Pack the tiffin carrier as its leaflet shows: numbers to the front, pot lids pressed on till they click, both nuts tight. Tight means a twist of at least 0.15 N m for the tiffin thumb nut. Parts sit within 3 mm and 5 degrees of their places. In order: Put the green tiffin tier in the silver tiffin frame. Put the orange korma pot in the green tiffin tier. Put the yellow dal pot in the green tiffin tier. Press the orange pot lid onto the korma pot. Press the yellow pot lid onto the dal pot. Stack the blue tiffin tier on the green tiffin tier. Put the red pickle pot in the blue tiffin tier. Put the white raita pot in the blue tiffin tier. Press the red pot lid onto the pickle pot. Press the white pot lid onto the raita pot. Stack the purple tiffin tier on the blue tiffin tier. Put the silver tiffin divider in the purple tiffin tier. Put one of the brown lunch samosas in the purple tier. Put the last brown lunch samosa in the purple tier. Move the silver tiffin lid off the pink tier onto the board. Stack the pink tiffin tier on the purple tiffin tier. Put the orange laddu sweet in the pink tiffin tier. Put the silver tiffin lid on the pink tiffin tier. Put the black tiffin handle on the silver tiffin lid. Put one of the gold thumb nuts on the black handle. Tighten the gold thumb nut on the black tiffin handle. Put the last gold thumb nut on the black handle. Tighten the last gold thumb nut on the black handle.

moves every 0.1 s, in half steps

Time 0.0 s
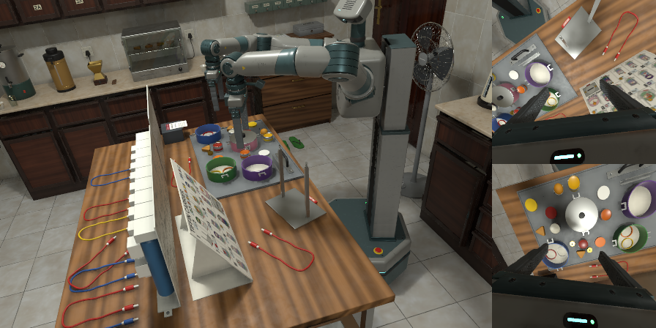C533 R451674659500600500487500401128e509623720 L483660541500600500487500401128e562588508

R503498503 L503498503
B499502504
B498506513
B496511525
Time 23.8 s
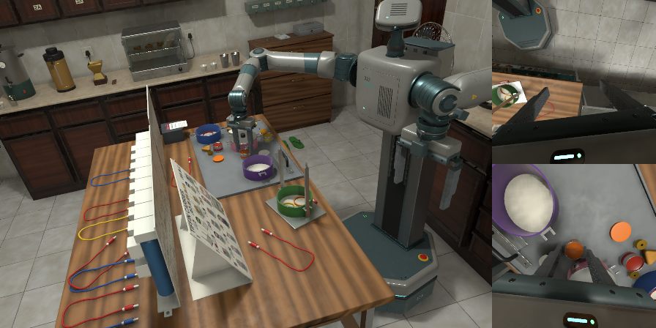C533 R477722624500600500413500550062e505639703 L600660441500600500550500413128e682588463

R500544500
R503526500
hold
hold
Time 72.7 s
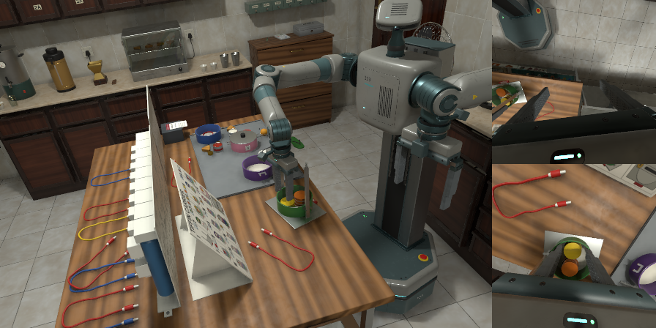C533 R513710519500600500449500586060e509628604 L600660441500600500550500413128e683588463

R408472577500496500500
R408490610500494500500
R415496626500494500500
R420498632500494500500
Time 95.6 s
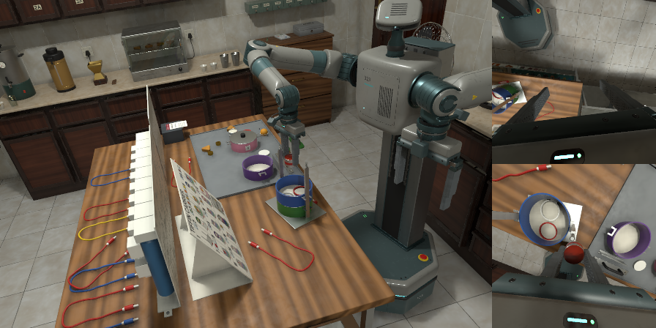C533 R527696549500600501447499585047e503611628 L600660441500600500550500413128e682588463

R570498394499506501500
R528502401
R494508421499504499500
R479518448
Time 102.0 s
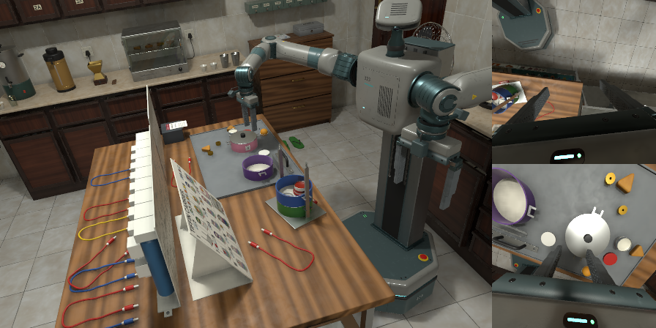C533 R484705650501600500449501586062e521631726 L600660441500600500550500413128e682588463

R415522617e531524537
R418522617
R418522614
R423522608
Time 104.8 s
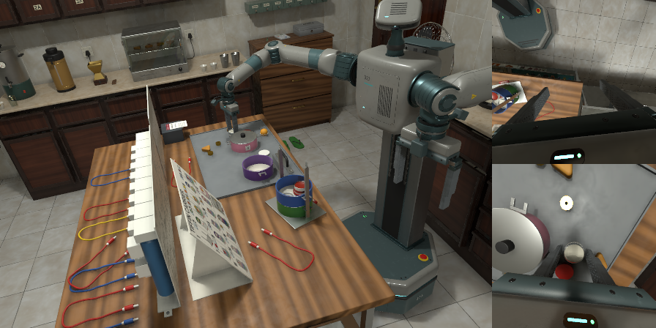C533 R460727682500600500450500587062e526639732 L600660441500600500550500413128e682587462

R503512500
hold
hold
hold
hold
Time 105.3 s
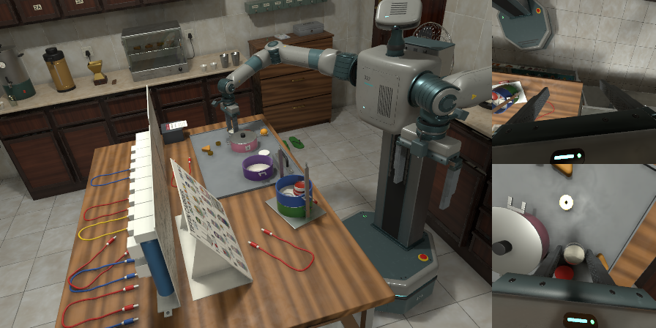C533 R460728682500600500450500587062e526639732 L600660441500600500550500413128e682588462

R501496501500500500460
R503496500500500500460
R503496500500500500460
R501498499500500500490
R500486500500500500490
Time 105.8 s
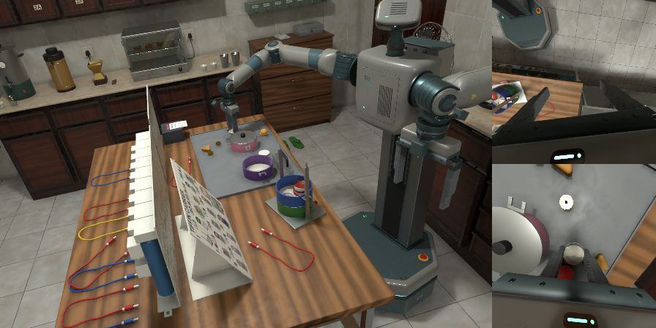C533 R460728682500600500450500587047e526639732 L600660441500600500550500413128e682588462

R500464500500500500490
R504432493
R508406479
R517398451
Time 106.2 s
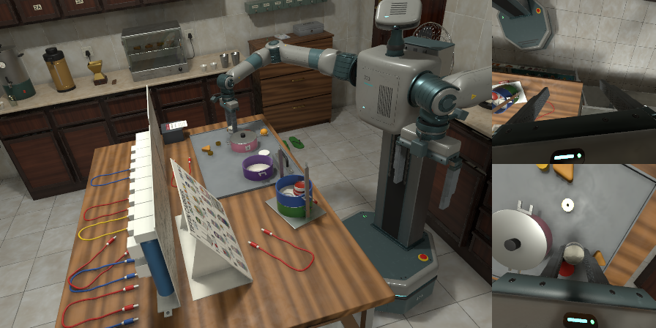C533 R460720681500600500450500587047e527638733 L600660441500600500550500413128e682588462

R527408417
R534424389e463464458
R539434374e455458446
R542438368e451452436
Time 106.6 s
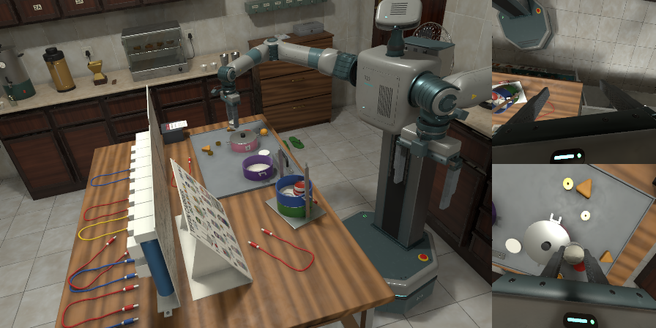C533 R465707666500600500450500587047e523633728 L600660441500600500550500413128e682588462

R543438367e451454433
R543438367
R543438367
R542444366
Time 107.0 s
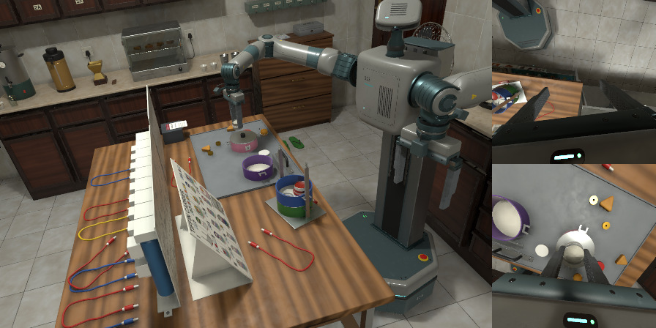C533 R471697644500600500450500587047e515626717 L600660441500600500550500413128e682588463

R542452363e451452403
R543464361
R543478359500498500500
R545488357
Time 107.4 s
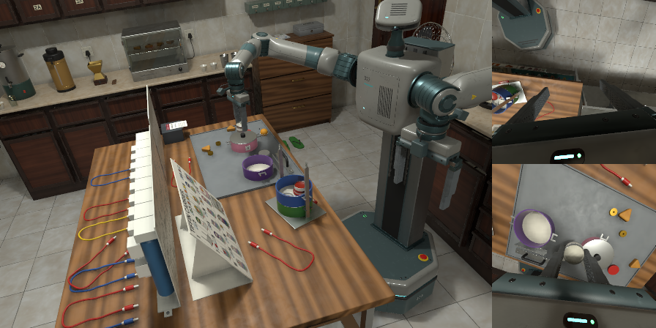C533 R478691622500600500450500587047e508619702 L600660441500600500550500413128e682588463

R546496356e458472375
R546498356e464474373
R545498354e469476367
R545498357e475482365
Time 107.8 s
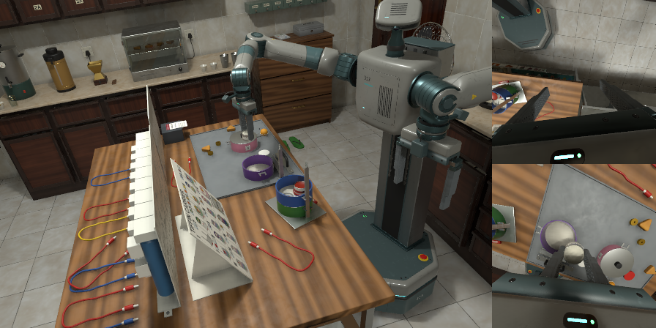C533 R484691599500600501450499586047e501614681 L600660441500600500550500413128e682588463

R546498356e481486362
R545498357e488490361
R545498357e494494358
R543498356e501496357
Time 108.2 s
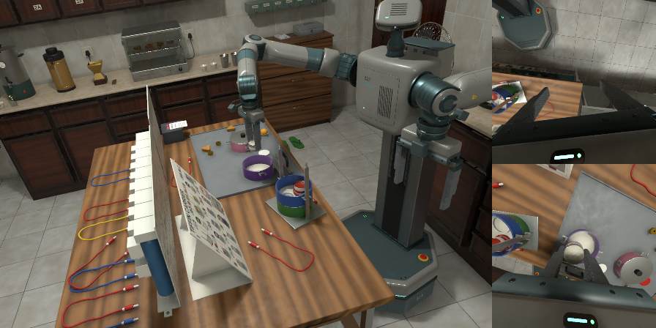C533 R491691575500600501450499586047e499612659 L600660441500600500550500413128e682588463

R543500356e508500356
R545504357e515504355
R545508357e522510356
R545510357
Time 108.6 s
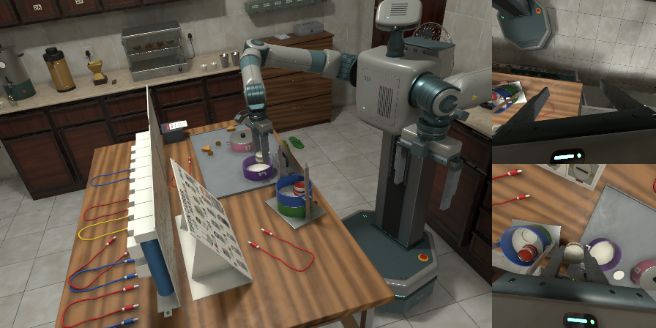C533 R498692552500600501450499586047e501612636 L600660441500600500550500413128e683588463

R545510357
R545510357
R545512360
R554512384
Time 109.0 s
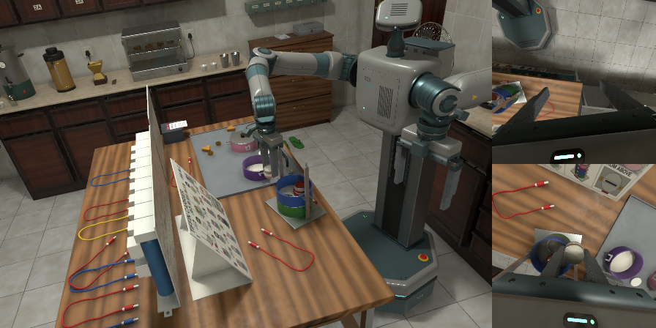C533 R505694529501600501450499586047e508615613 L600660441500600500550500413128e683588463

R572514428
R573518470
R559524499
R536524510
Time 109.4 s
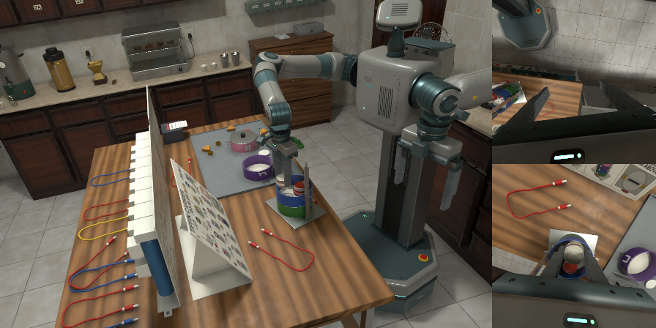C533 R515696519500600501450499586047e512617604 L600660441500600500550500413128e683588463

hold
R507508504
hold
hold
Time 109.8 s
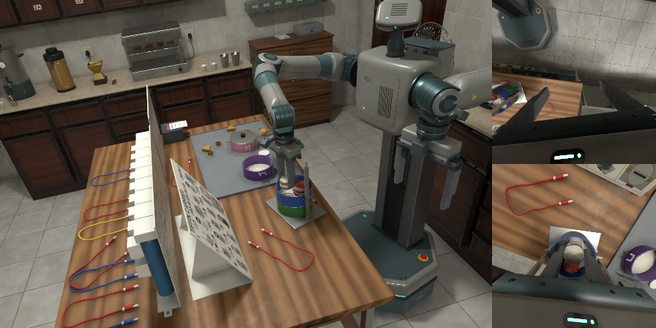C533 R518699520500600500450500586047e511618604 L600660441500600500550500413128e682588463

hold
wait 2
R500498506
R498498507
hold
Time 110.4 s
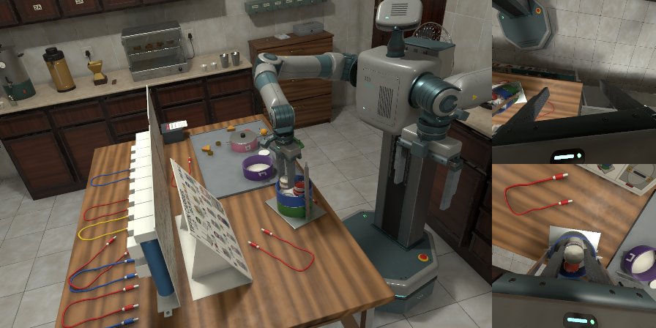C533 R518699520500600500450500586047e511618604 L600660441500600500550500413128e683588463

hold
hold
hold
R503512503
R501526501
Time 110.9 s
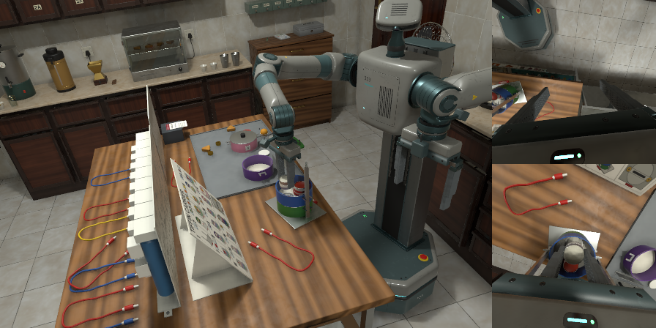C533 R518700521500600500450500586047e511618605 L600660441500600500550500413128e683588463

R503544503
R501554501
R500554503
R501548501
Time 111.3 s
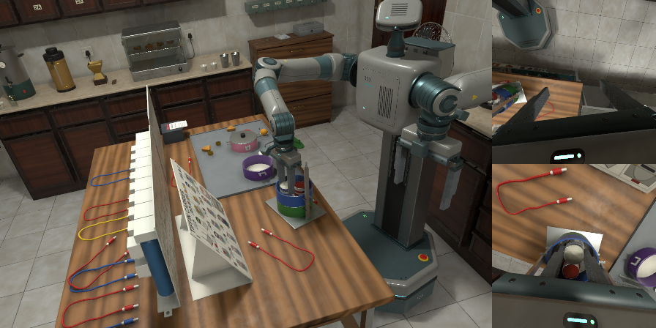C533 R518708520500600501450500586047e510622604 L600660441500600500550500413128e683588463

R501538504
R503528503
R501518504
hold
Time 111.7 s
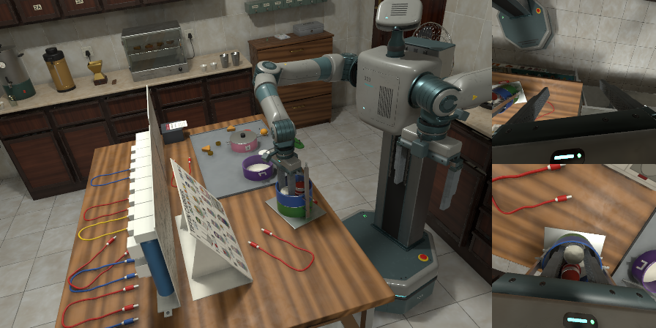C533 R518713520500600500450500586047e510626603 L600660441500600500550500413128e683588463

hold
hold
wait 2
R501500501500500500510
R501500501500500500508
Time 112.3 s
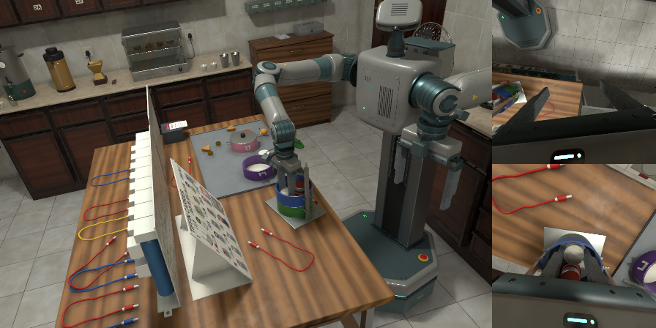C533 R518714521500600500450500586049e510626603 L600660441500600500550500413128e683588463

hold
hold
R500482503
R500456503e506474500
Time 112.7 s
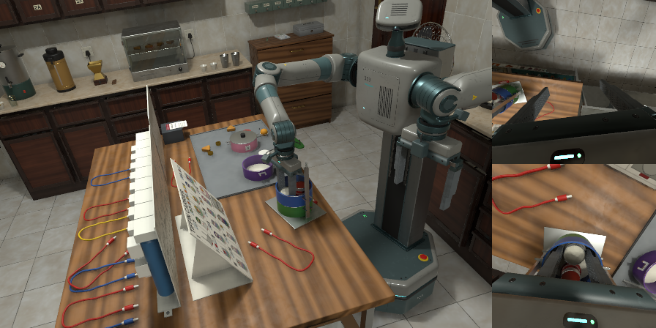C533 R518714520500600500450500586055e510626603 L600660441500600500550500413128e682588463

R494420500e510454502
R487392495
R467394503
R444422522
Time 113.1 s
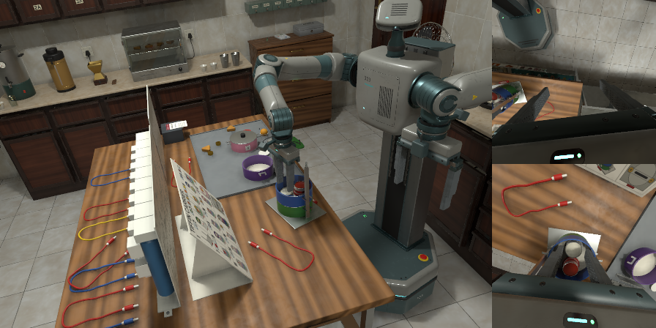C533 R516700520500600500450500586055e511618604 L600660441500600500550500413128e683588463

R431456558
R432480594
R445492623
R455496637
